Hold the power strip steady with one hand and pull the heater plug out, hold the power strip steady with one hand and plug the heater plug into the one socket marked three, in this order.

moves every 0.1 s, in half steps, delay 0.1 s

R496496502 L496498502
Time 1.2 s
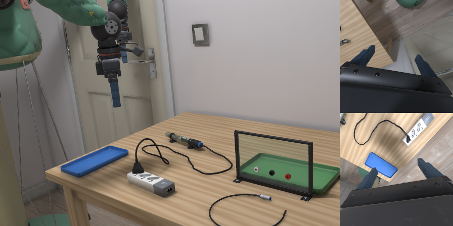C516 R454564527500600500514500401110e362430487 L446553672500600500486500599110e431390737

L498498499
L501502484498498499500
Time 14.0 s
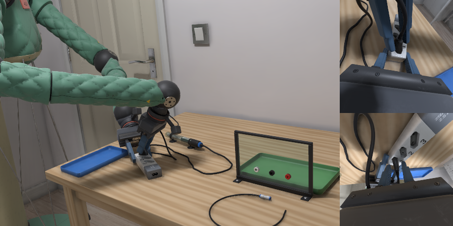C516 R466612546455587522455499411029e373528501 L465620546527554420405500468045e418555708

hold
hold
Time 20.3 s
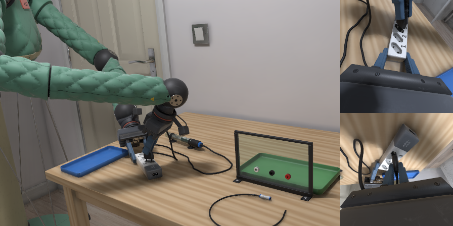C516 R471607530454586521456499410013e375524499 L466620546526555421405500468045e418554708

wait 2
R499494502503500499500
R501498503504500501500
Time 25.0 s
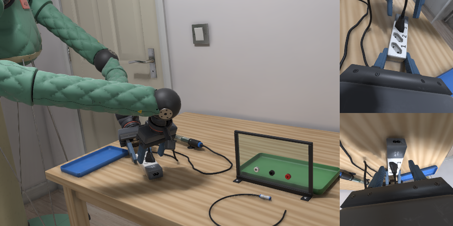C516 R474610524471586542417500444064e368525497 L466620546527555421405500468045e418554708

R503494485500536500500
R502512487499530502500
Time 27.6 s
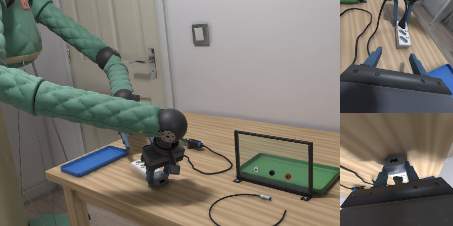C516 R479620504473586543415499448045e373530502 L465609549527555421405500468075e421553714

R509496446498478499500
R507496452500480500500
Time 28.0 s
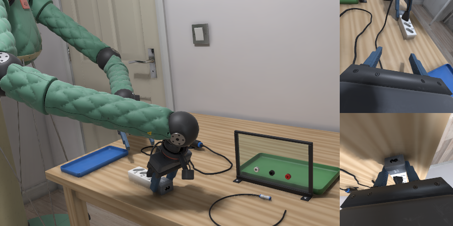C516 R481620493467586538424500435045e382530505 L465609549527555421405500468075e421553714

R499496487
hold
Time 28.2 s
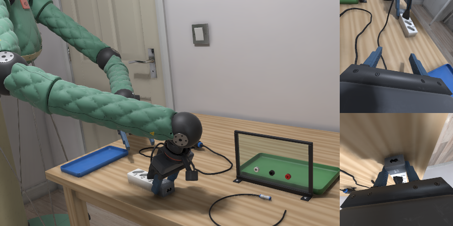C516 R482620491465586537427500432045e385530506 L465609549527555421405500468075e421553714

hold
hold
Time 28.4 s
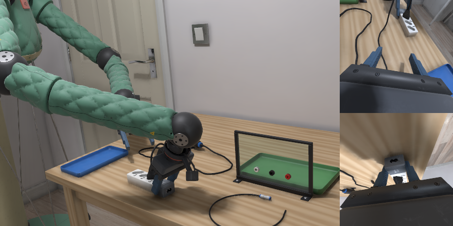C516 R482620490465586536427499432045e385530506 L465609549527555421405500468075e421553714

R496496502500500500525
hold
hold
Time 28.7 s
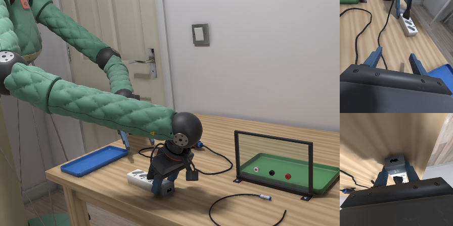C516 R482620490465586536427499432045e385530506 L465609549527555421405500468075e421553714

hold
hold
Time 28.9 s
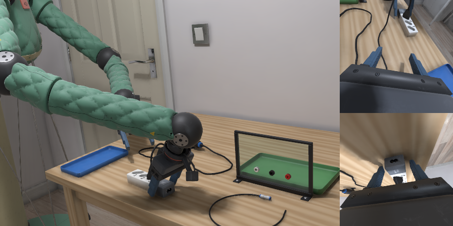C516 R482620490465586536427499432070e385530506 L465609549526555421405500468075e421553714

hold
R498486499
R501468498
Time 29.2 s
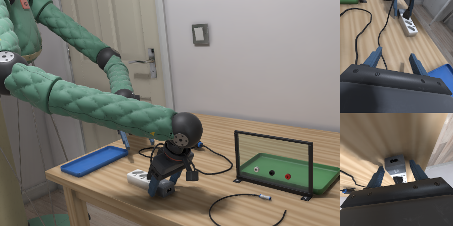C516 R482620490465586537427499432070e385530506 L465609549527555421405500468075e421553714

R503446495
R505430492
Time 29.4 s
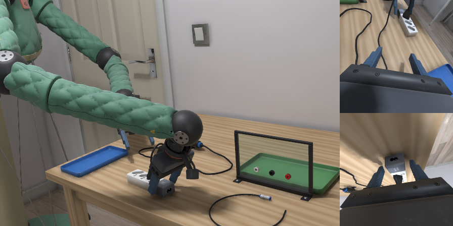C516 R482617490465586537427499431070e385529505 L465609549526555421405500468075e421553714

R505422492
R505420492e519474496
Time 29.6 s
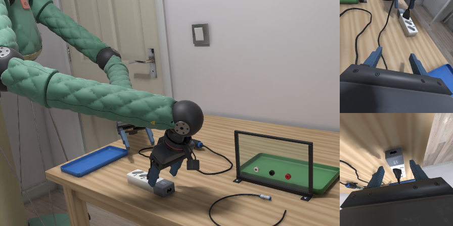C516 R483610489465586536427499432070e384526503 L465609549526555421405500468075e421553714

R505428492
R504440493
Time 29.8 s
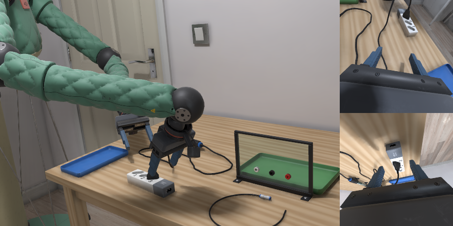C516 R484602488465586536427499431070e384521501 L465609549527555421405500468075e421553714

R502460497
hold
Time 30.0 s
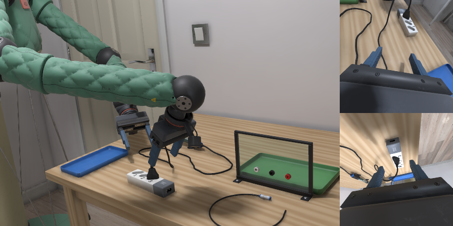C516 R485596487465586536427499432070e384519500 L465609549527555421405500468075e421553714

hold
hold
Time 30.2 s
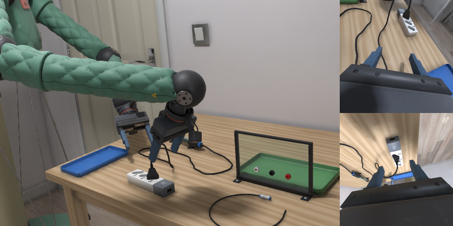C516 R486594487465586536427499432070e384518500 L465609549526555421405500468075e421553714

R496494502
hold
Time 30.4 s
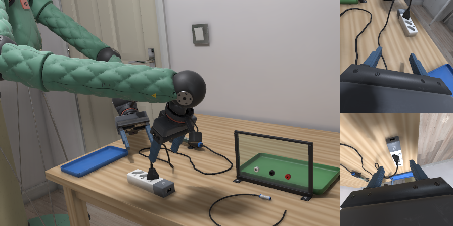C516 R486594487465586537427499432070e384518500 L465609549526555421405500468075e421553714

hold
hold
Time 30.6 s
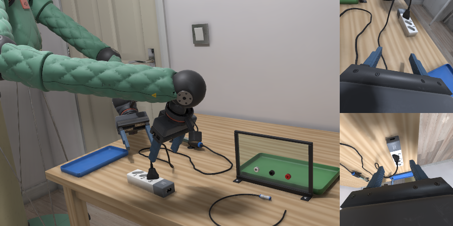C516 R486594487465586537427499432070e384518500 L465609549527555421405500468075e421553714

hold
hold
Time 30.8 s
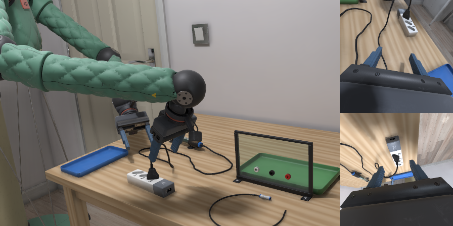C516 R486594487465586537427499432070e384518500 L465609549527555421405500468075e421553714

hold
hold
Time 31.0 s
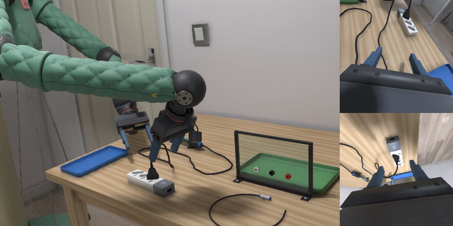C516 R486594487465586537427499432070e384518500 L465609549526555421405500468075e421553714

hold
hold
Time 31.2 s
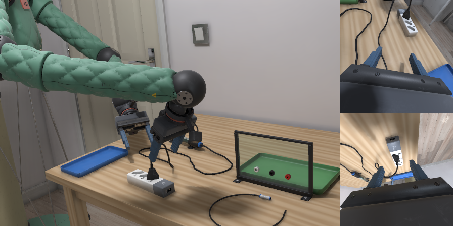C516 R486594487465586537427499432070e384518500 L465609549527555421405500468075e421553714

done
